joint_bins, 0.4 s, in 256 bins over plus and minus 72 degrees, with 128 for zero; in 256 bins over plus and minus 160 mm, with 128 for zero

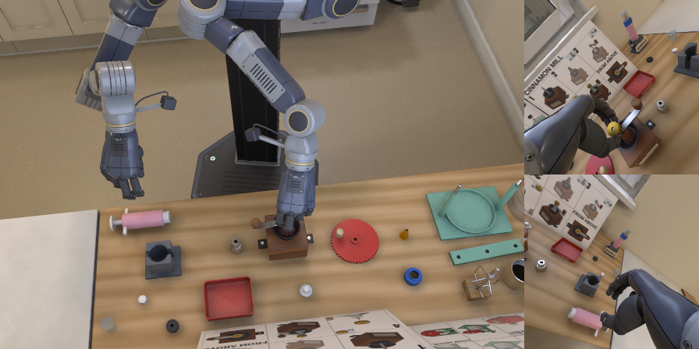R joints 42 43 -52 116 27 -102 26, 478 -188 1001, 0 0 -100, 100 6 0, 32, tips 15 23 124, 23 70 125, 6 70 125, -10 40 66, -21 39 60. L joints -60 97 109 109 -53 -51 -71, 502 140 946, 0 0 -100, -100 7 0, 20, tips 14 -30 124, 24 -64 125, 6 -65 125, -10 -41 57, -22 -41 52. Torso joints 596. Base. Camera 995 148 1929, -51 -6 -85, -9 100 -2

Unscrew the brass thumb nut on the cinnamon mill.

128 128 128 128 128 128 128 86 128 128 128 128 128 128 128 128 128 128 128 128 128 128 128 113 120 121 121 82 147 224 13 128 128 129 128 128 128 128 128 128 127 127 127 128 128 128 128 128 128 128
